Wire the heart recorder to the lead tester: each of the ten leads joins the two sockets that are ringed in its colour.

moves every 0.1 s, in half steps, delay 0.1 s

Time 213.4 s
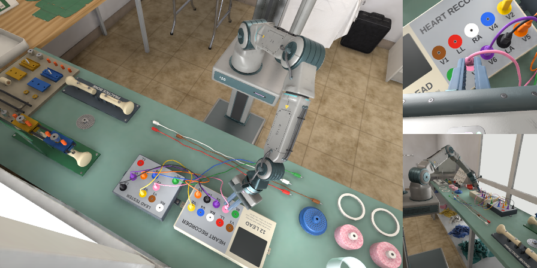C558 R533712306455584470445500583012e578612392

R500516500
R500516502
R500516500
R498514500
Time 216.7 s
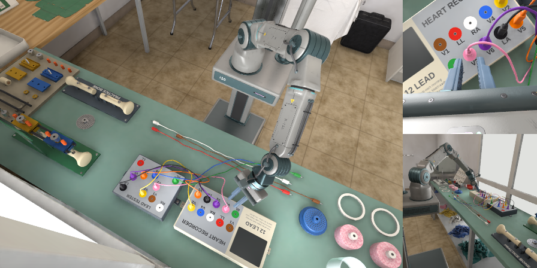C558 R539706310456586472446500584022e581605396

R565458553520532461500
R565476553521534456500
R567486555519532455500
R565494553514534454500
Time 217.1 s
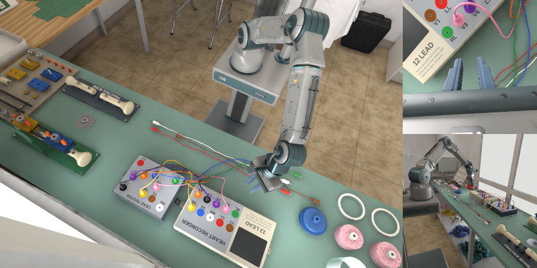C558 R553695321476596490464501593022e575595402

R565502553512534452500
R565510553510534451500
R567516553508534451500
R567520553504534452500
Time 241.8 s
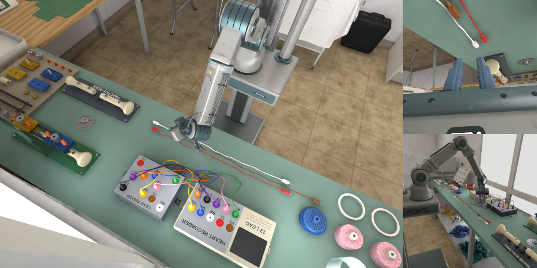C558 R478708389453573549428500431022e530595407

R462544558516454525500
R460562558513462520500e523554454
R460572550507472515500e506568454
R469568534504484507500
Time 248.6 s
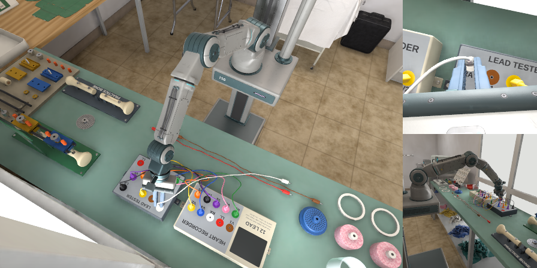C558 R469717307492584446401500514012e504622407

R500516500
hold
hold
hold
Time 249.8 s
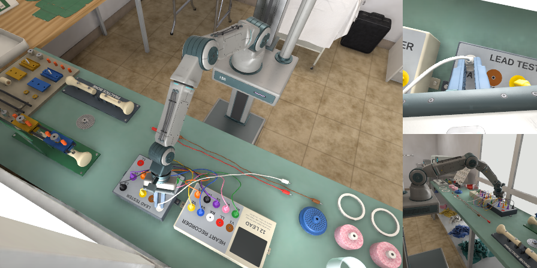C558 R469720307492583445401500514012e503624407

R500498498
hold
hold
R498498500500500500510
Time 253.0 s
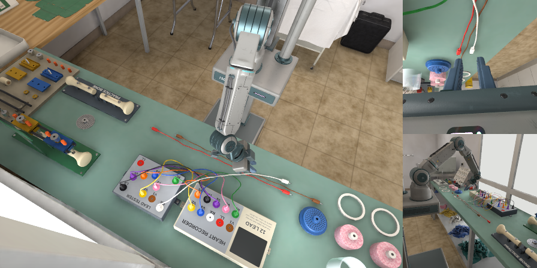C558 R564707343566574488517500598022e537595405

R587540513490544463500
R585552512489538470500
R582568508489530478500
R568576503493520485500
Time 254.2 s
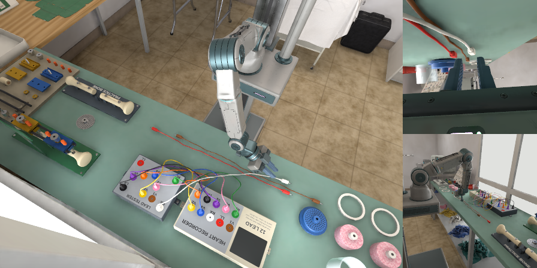C558 R589728345574554461547500588022e523617397

R541508481500482500500
R537510482500482500500
R529516485
R525524490
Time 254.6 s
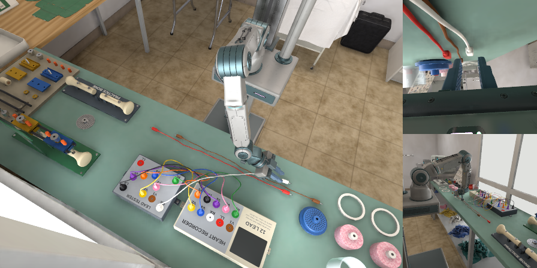C558 R596730341578554470536500593025e529620393

R519524494
R513518495
R507510496
hold
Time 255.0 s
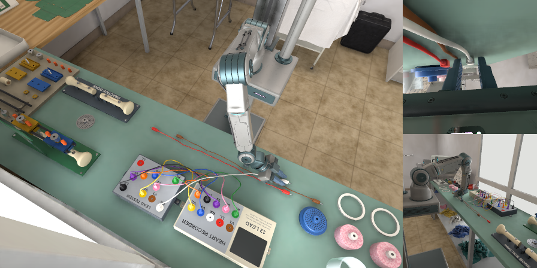C558 R600735340579554470536500593025e531625390

hold
R502504500500500502475
hold
hold
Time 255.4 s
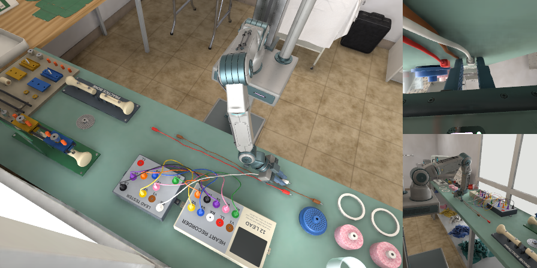C558 R600735339578554470536501593012e531625390

hold
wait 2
R498474502
R496442499502498502500
R479412490505494511500
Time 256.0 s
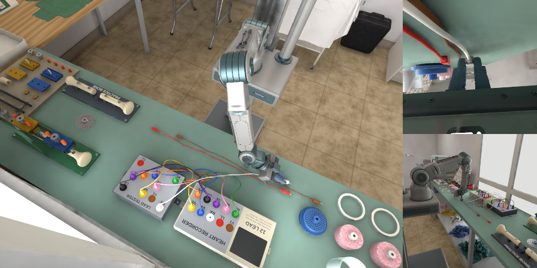C558 R600729339578555470536500593012e532620392

R464402484509490523500
R447410475512486536500
R438428469514484544500
R428442463513484548500
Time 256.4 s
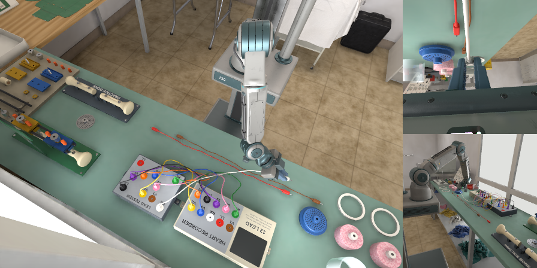C558 R590711334566573482527500596012e547599399

R421450460513484550500
R420456461512482553500
R417462459510482553500
R415468457507482552500
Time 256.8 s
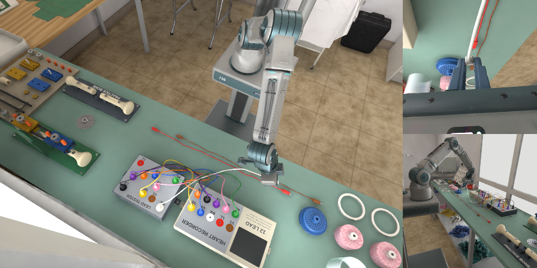C558 R574701326536593495515500599012e561596400

R412472456505484552500
R412476456503484552500
R412480456503482552500
R410486456502482553500
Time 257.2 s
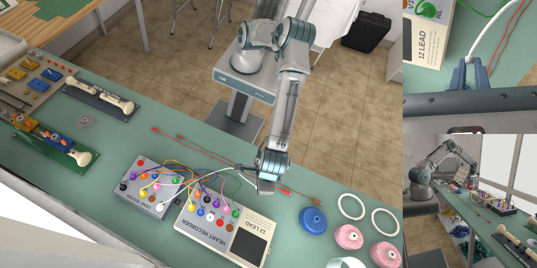C558 R558696318505600500505500600012e568600398

R410490454499482551500
R412494454497482552500
R410502454497482552500
R405514451496484548500
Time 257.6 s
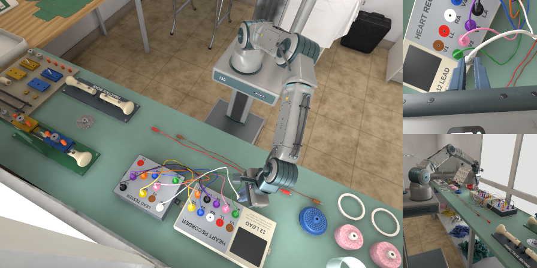C558 R537693307465593497490500600012e575612391

R403530450495486540500
R415554459495490526500
R438574471497494513500
R466572485
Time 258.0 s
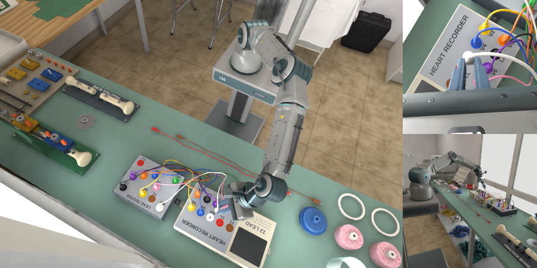C558 R521701299447585492484500599012e573623387

R487556495
R498530500
hold
R500502500
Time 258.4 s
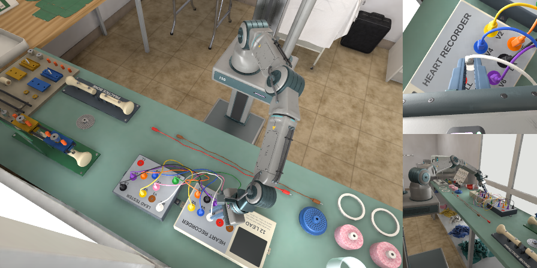C558 R518711298446584491483500599012e571632384

hold
hold
R500506500
R500512500
R500516500
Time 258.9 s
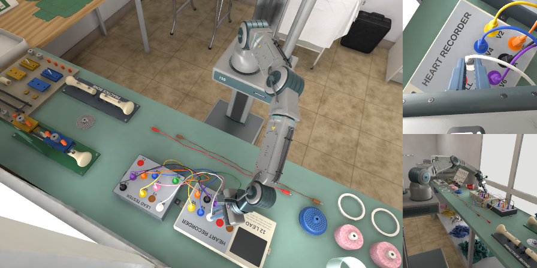C558 R518712298447584491483500599012e570633383

R500516500
R500516500
R500514500
R498512500
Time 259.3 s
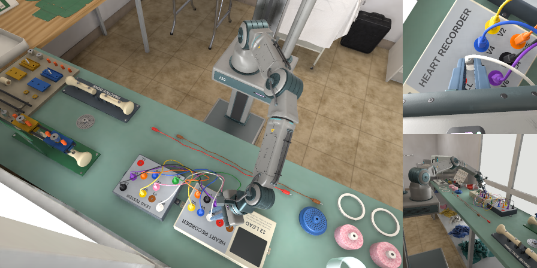C558 R519715298447584491483500599012e570634383

hold
hold
hold
R500510500
R500520500
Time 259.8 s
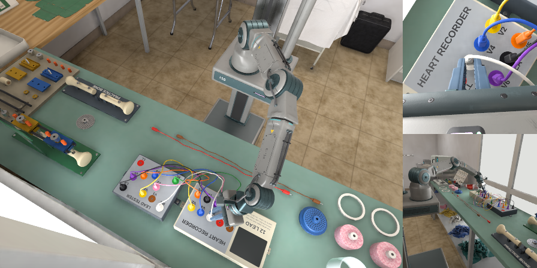C558 R519715298447584491483500599012e570635383

R498526500
R498528500
R498522498
R498518500
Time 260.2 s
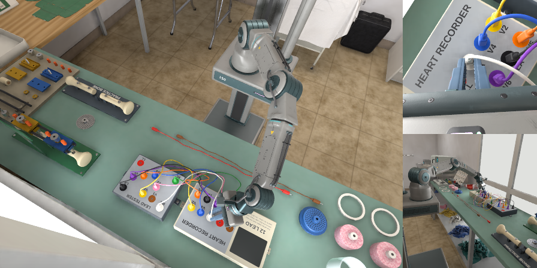C558 R519717298446583490483501599012e571637383

R498508500
R498496500
R498494500
hold
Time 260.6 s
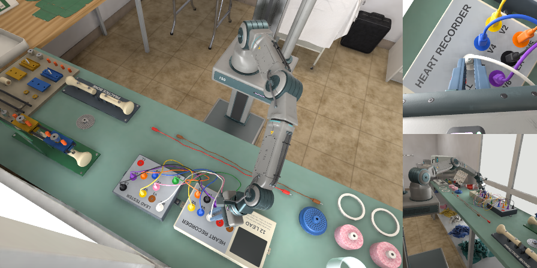C558 R519717298447584491483500599012e571636383

hold
R500498502
hold
hold
hold
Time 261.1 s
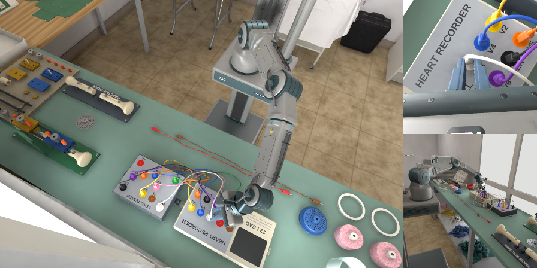C558 R519717298447584490483500599012e570636383

R500500500500500500500
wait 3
R500500500500500500510
hold
hold
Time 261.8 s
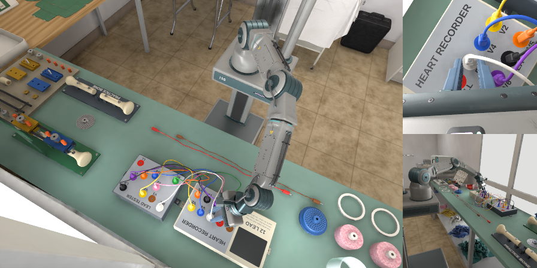C558 R519717298447584491483500599022e570636383

hold
R502492502
R513466503500500502500
R528436506500500500500
R551414517502504491500
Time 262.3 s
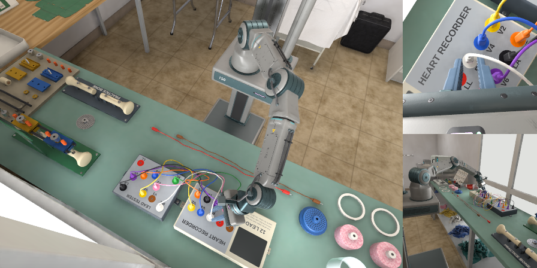C558 R522711298447584491483500599022e573631384

R566412528503510479500
R573430535504514464500
R573454541506518454500
R572474546505520448500
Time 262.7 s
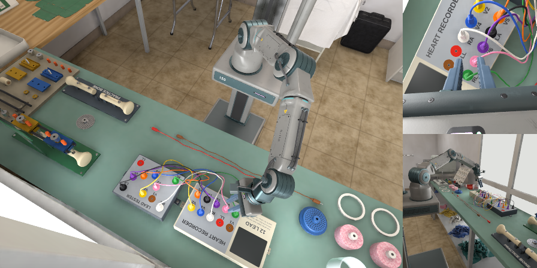C558 R534697304462592495490501600022e574618388

R574488547502522446500
R574500549500522445500
R572508549498522445500
R571516550496522444500
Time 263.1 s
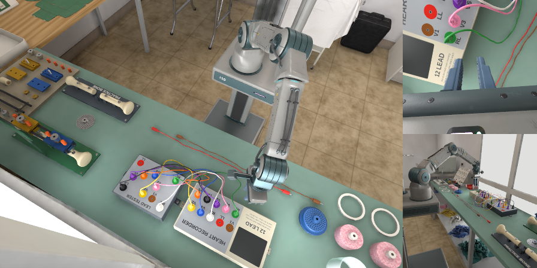C558 R551695315504600499508501600022e565603395

R572522547494522444500
R570528546492522444500
R569534544490520447500
R565540543488520447500
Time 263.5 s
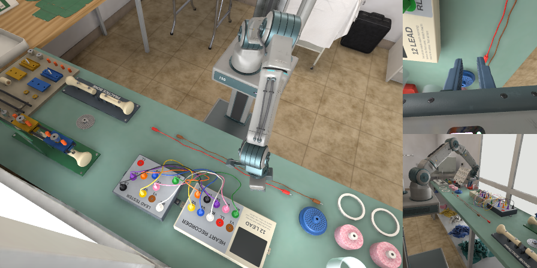C558 R566701325541591490523501597022e554596401

R562544539486522446500
R559552536484522446500
R556560531483522451500e395554490
R552574523483518459500e400582481
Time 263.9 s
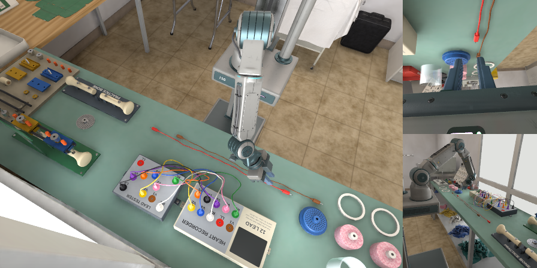C558 R578710332565571475536500593022e541598402

R546582514484514467500e414602474
R534578505491510479500e445594473
R522562497
R512534497
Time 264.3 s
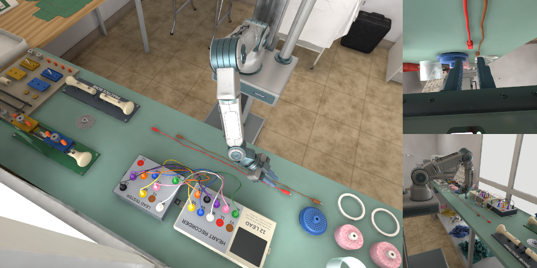C558 R586727334575555463544500590022e524619396

hold
hold
hold
R517504492500500500503
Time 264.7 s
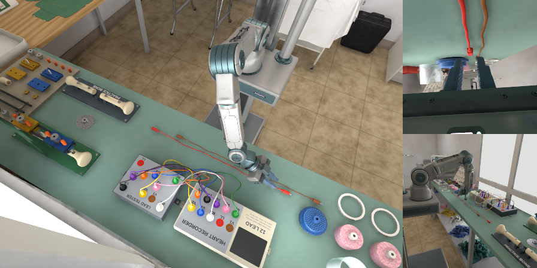C558 R587728334575555463544500590022e524620395

R533508484
R544508478
R540510479
R533518484
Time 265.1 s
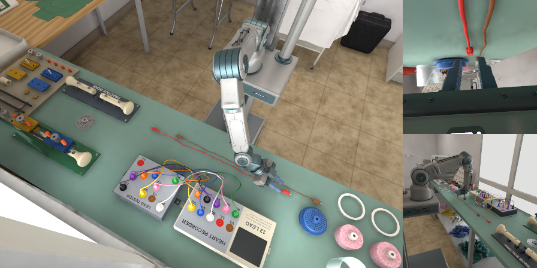C558 R595730330575555464544500590025e528623392

R524526488
R518524490
R513518493
R507510496
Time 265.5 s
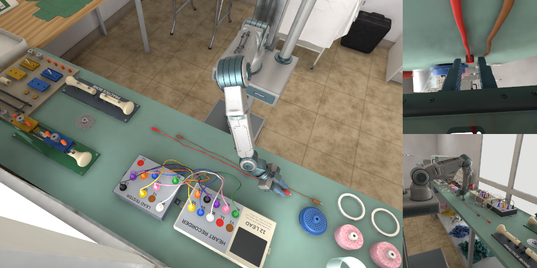C558 R599734328575555464544500590025e530628390

hold
R502502500500500498500
R502502500500500498475
R500502500500500500500
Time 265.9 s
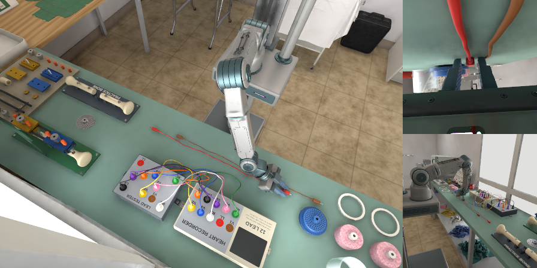C558 R599735328576554463544500590025e530630389

hold
hold
hold
R502502502
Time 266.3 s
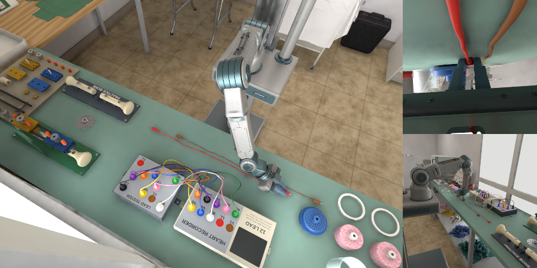C558 R599735328575554463544500590012e530629389

hold
hold
hold
R500472500
R496440499503496503500
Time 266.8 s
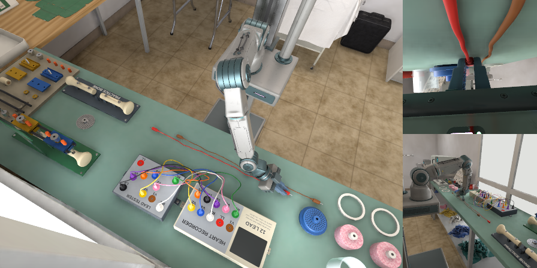C558 R599735328575554463544500590012e530629389

R482412492505488513500
R469406488510476525500
R459418482512468534500
R452436480513464540500
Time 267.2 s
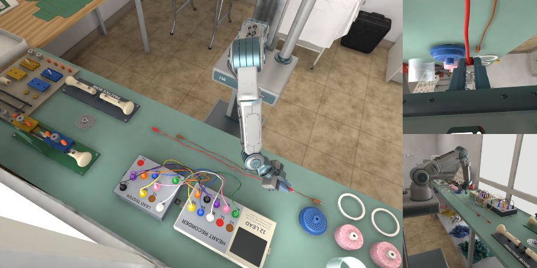C558 R595717326572564474533501594012e538613393

R446448477511462543500
R441454474508462545500
R439460473504462546500
R438464471502462545500
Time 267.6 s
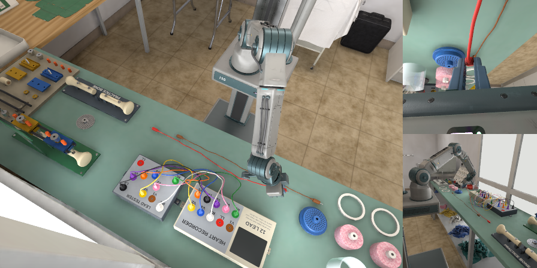C558 R584706321553585496507500600012e555605394

R436468469497462544500
R434472470493462544500
R434476470492462545500
R434478470489462543500
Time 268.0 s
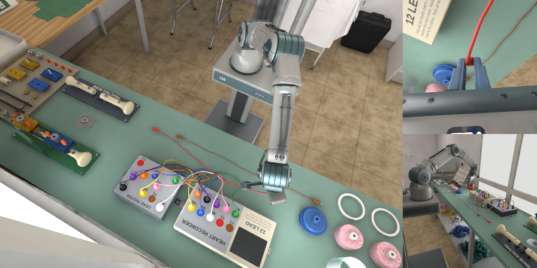C558 R569699314519598504476501597012e564608392

R431480468487462542500
R429482469482462541500
R429486467480462539500
R431490466478462538500
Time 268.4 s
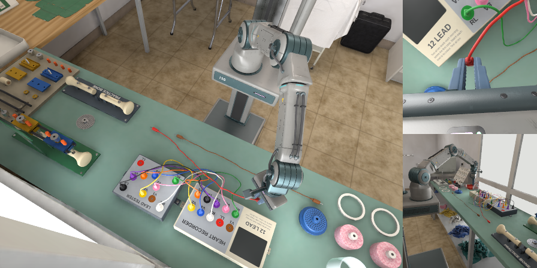C558 R554695307489599494450500587012e569607393

R431496466475462536500
R429500467472462533500
R422510464470464531500
R418524463471468527500
